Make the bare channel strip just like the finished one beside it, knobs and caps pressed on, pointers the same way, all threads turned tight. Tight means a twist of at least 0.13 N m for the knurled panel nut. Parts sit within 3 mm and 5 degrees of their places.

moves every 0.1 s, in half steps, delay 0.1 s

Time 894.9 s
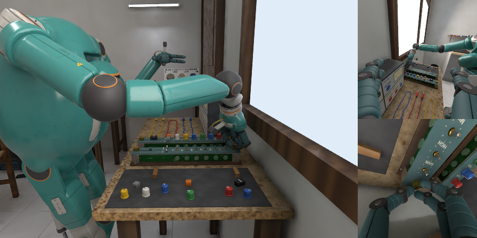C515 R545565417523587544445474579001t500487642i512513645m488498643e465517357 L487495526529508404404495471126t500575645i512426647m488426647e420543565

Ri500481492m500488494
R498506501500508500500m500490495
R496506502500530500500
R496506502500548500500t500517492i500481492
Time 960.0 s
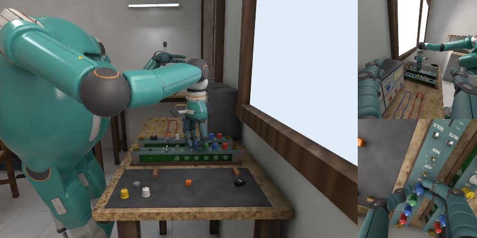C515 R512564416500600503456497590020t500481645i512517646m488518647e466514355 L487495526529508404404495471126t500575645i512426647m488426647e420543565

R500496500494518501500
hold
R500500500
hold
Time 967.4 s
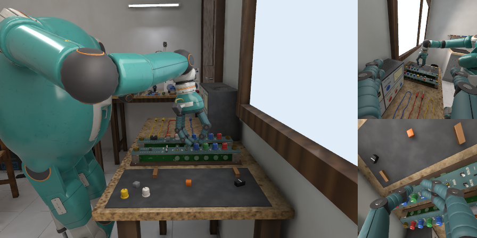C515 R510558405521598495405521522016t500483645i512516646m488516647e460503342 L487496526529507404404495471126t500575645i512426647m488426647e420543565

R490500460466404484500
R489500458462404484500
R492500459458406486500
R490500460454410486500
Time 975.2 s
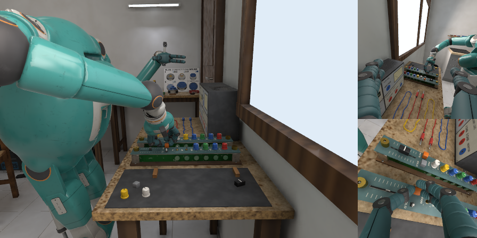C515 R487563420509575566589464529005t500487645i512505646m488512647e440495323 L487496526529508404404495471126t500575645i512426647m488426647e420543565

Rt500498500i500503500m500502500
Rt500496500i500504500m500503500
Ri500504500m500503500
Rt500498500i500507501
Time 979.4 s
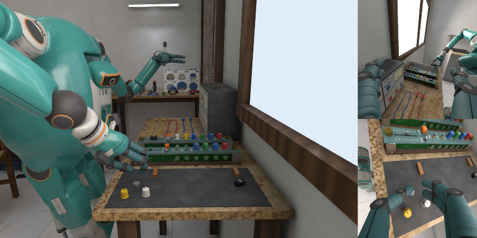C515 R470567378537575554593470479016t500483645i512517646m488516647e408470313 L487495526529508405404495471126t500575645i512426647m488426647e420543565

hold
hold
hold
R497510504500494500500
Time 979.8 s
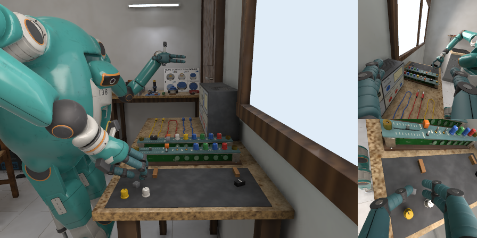C515 R470569378537576554593470479016t500483645i512517646m488516647e409470313 L487495526529508404404495471126t500575645i512426647m488426647e420543565

R495520507500488500500e498530492
R494524506498488501500e488544491
R496522502e485538492
R497522499500498500500
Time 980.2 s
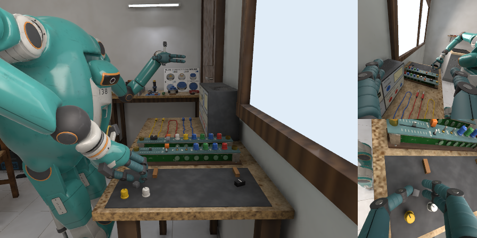C515 R469574379533576556594470486016t500483645i512517646m488516647e407478312 L487496526529508404404495471126t500575645i512426647m488426647e420543565

R503508501
Rt500499500
Rt500498501
hold
Rt500503501i500495500m500494500
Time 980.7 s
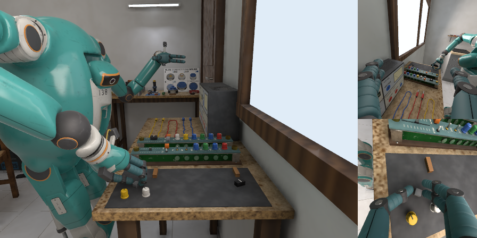C515 R469574379533576557594469486016t500484645i512517646m488516647e406479312 L486495526529508404404495471126t500575645i512426647m488426647e420543565

hold
Rt500504501i500495500m500494500
Rt500505500i500495500m500497500
Rt500499500i500495500m500499499
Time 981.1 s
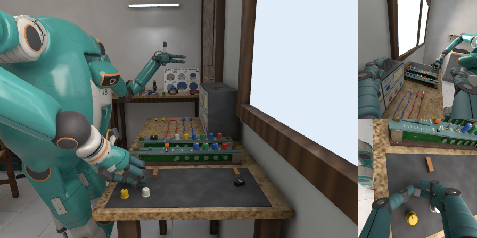C515 R469574379533576557594470486008t500486646i512512647m488512647e407479312 L486495526529507404404495471126t500575645i512426647m488426647e420543565

Ri500495500
Ri500495500
Rt500503499i500499499m500497499
R501504497t500507498i500498498m500494498
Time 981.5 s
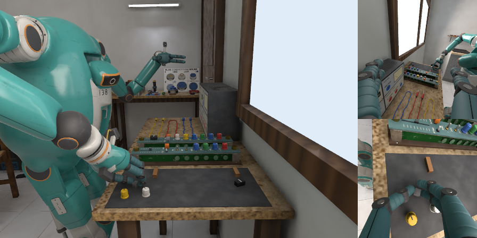C515 R469574379533576557594469486006t500486645i512506647m488513647e407479312 L487495526529507404404495471126t500575645i512426647m488426647e420543565

hold
R502496499m500494498
R502472499m500493498
R502444504t500504499m500494498
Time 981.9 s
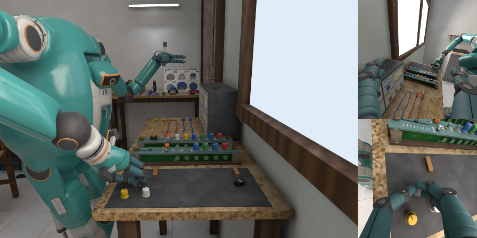C515 R469574379533576556594469486003t500488645i512505645m488513647e407479312 L487496526529508404404495471126t500575645i512426647m488426647e420543565

R506420515498494501500t500502500i500502501m500495499
R515416533498486501500e500456509
R531444561499474503500t500502499m500495498e516540496
R545480583499464503500e544620492
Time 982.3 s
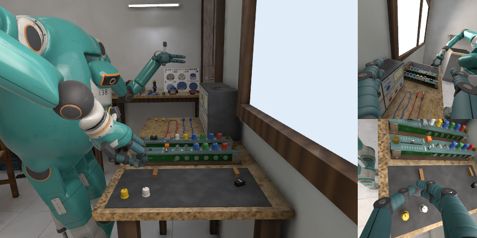C515 R472558384528577558595469494004t500488646i512506645m488513647e407472313 L487495526529507404404495471126t500575645i512426647m488426647e420543565

R556498595498460501500e575642505
R556500595500460500500
R548506588503462501500
R537512573503468501500
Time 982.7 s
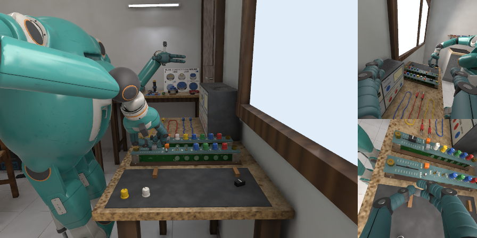C515 R483556404510577563593470522005t500487645i512506646m488512647e426499317 L487495526529508405404495471126t500575645i512426647m488426647e420543565

R523520547502480499500
R511526521502490499500
R504518507
hold
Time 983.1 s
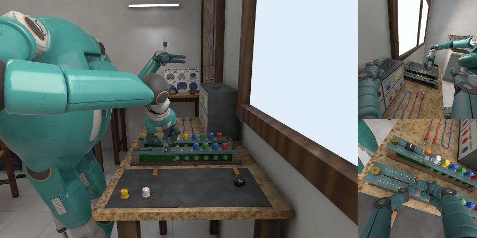C515 R487561413501576565589469534005t500487645i512506646m488512647e433507322 L487495526529508405404495471126t500575645i512426647m488426647e420543565

hold
R498504501499508494500
R499506503501512488500
R499506503500508491500
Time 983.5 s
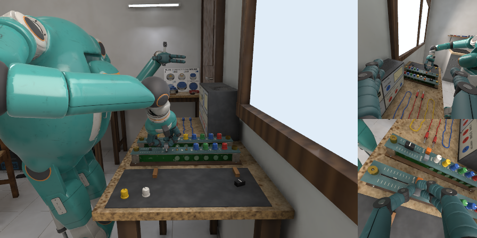C515 R487561413506576565589467531005t500487645i512506646m488512647e431507321 L487495526529508404404495471126t500575645i512426647m488426647e420543565

R500506500
R500508500
R500510500
R500508500
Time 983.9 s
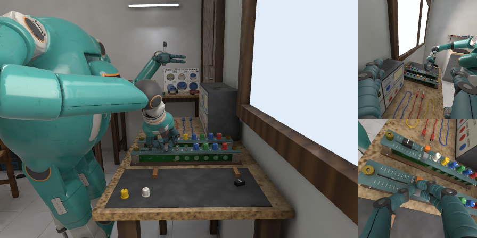C515 R487563413509576565589464529005t500487645i512506646m488512647e431507321 L487496526529508404404495471126t500575645i512426647m488426647e420543565

hold
hold
Rm500497499
Rt500501500m500499500
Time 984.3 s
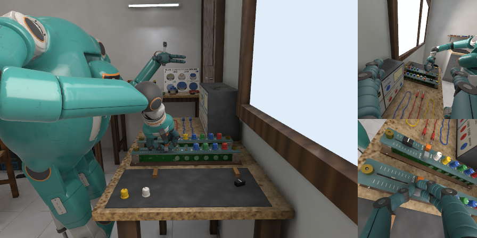C515 R487564413509576565589464529005t500488645i512506646m488513647e431508321 L487495526529508404404495471126t500575645i512426647m488426647e420543565

Rt500499500i500501500m500501500
Rt500497500i500503500m500502500
R500500500t500496500i500504500m500503500
hold
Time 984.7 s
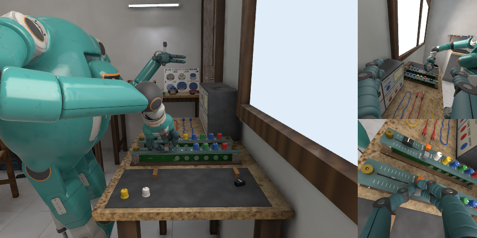C515 R487564413509576565589464529008t500486645i512508646m488514647e431508321 L487496526529508404404495471126t500575645i512426647m488426647e420543565

Ri500505501
Ri500505501m500500499
R500498500
R500488500i500503500
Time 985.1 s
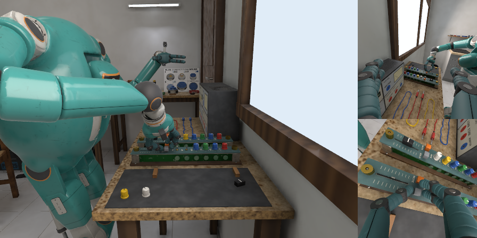C515 R487564413509576565589464529014t500483645i512513646m488516647e431508321 L487495526529508404404495471126t500575645i512426647m488426647e420543565

R498476501501500502500
R492478498500498509500i500501500
R484486495501494518500
R484496495502492520500
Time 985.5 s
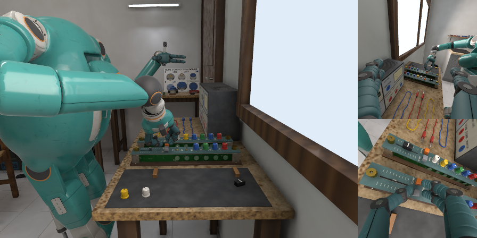C515 R485560413505576565590468530015t500483645i512515646m488516646e431505321 L487495526529508404404495471126t500575645i512426647m488426647e420543565

R486504496501494515500
R492506498500496509500
hold
hold
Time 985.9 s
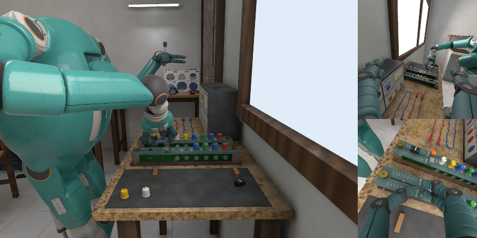C515 R483560412495575565591477534015t500483645i512515646m488516646e433506322 L487496526529508404404495471126t500575645i512426647m488426647e420543565

hold
R499506498
R499512498
R500514500
R500518500
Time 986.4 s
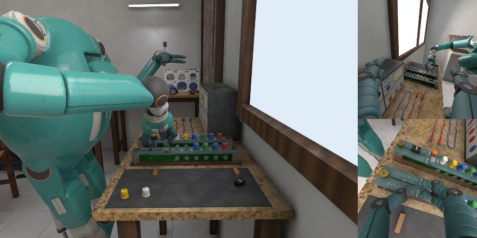C515 R483561412495575566591476534015t500483645i512515646m488515646e432506322 L487495526529508404404495471126t500575645i512426647m488426647e420543565

R499522498
R498524496m500501502
R498526496m500502503
hold
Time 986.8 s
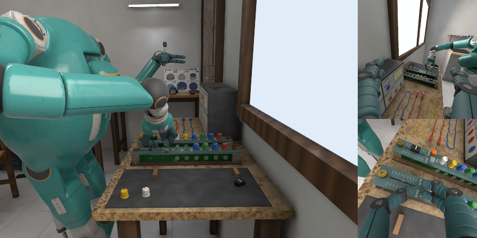C515 R483561413496575566591475534014t500483645i512515646m488514644e432507322 L486496526529507404404495471126t500575645i512426647m488426647e420543565

Rm500503504
Rm500503505
hold
Rm500504505
R498526496495504507500t500495500i500505500m500510505
R510526490486518517500t500493500i500507500m500514505
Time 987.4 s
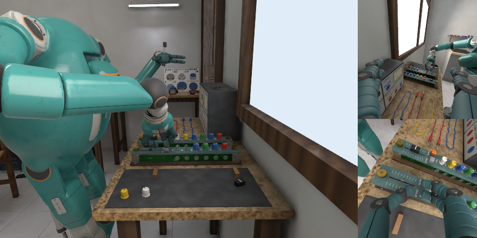C515 R483561412497575566591474534014t500483645i512515646m488513645e432507322 L486496526529507404404495471126t500575645i512426647m488426647e420543565

R526524481478534526500m500516505
R546524468466556534500m500517505
R560522459458576541500m500519505
R568496470461586533500m500503499
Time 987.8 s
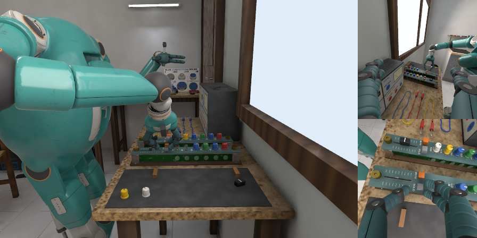C515 R488564409499584554599493513029t500477646i512522646m488524649e437505323 L486496526529508405404495471126t500575645i512426647m488426647e420543565

R563490470460588526500m500495497
R559494470462590518500m500493497
R563496469463594511500m500495498
R562498467465596503500
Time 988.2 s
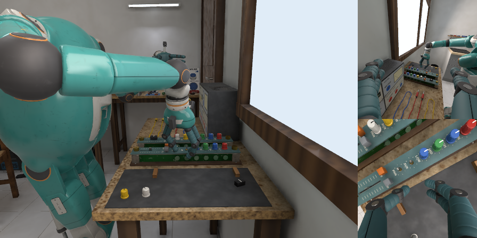C515 R502563401506597524586507450030t500476645i512522646m488525647e449501330 L486495526529507405404495471126t500575645i512426647m488426647e420543565

R561498469467596497500
R561500469468594488500
R561500469471594479500
R560500468473592471500
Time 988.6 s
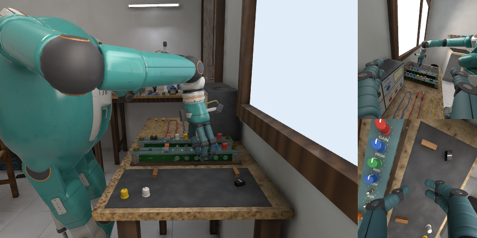C515 R516563394514599491533487406029t500476645i512522646m488523646e460501341 L487495526529508405404495471126t500575645i512426647m488426647e420543565

R562500467474590464500
R561502469475588459500
R559504470477582453500e532508560
R552512474482568453500e529500553
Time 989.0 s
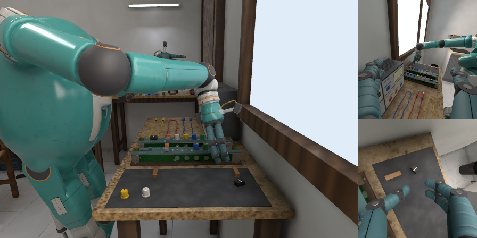C515 R532562385522587456454469417029t500476645i512522646m488523646e470504356 L487495526529508405404495471126t500575645i512426647m488426647e420543565

R540522478484552458500e523496547
R525534487490530473500e514506534
R509536495
R499526498501502497500
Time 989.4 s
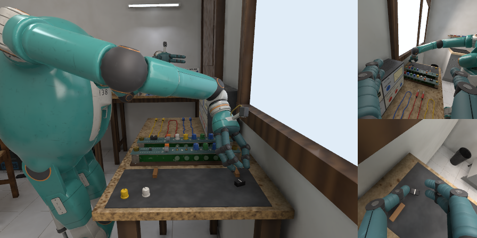C515 R540567381525576440423478440029t500476645i512522646m488523646e473505364 L487495526529508405404495471126t500575645i512426647m488426647e420543565

R500508500
hold
hold
hold
hold
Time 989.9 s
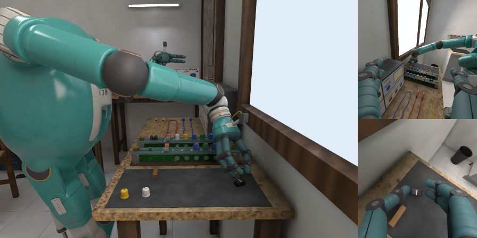C515 R539569381526576440423479440029t500476645i512522646m488523646e473505364 L487495526529508404404495471126t500575645i512426647m488426647e420543565

R499516498
R498528496
R498530496499500503500
R499522498
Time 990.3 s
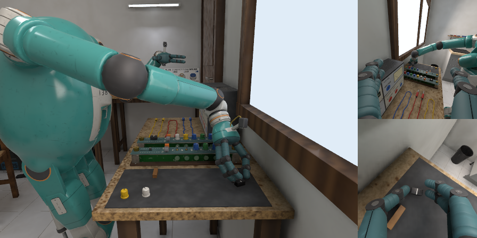C515 R539574380525576440423478440029t500476645i512522646m488523646e473507365 L487495526529508404404495471126t500575645i512426647m488426647e420543565

R498514501500500500500
hold
hold
Rt500504500i500495500m500496500
hold
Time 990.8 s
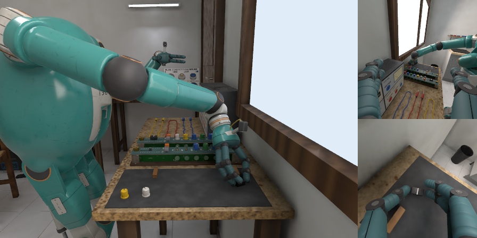C515 R539575380526576440423479440028t500477645i512522646m488523646e473508365 L487495526529508404404495471126t500575645i512426647m488426647e420543565

Rt500504500m500496500
Rt500505500i500495500m500496500
Ri500495500m500499500
Rt500499500i500495500m500501500
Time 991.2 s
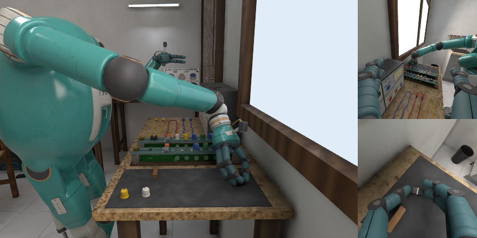C515 R539575380526576440423479440021t500480646i512517646m488519647e473508365 L487496526529508404404495471126t500575645i512426647m488426647e420543565

Rt500499500i500495500
Ri500495500
Ri500495500m500499500
Ri500495500
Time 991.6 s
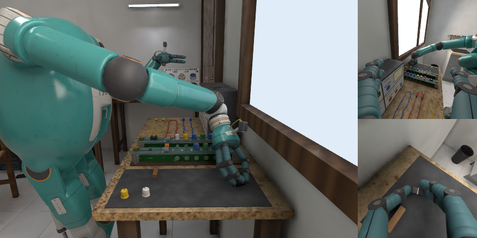C515 R539575380526576440423479440019t500479646i512510647m488520647e473508365 L487496526529507404404495471126t500575645i512426647m488426647e420543565

Ri500495500
Rt500503499i500499499m500498499
Rt500506498i500498498m500495498
Rt500508497i500497498m500494498
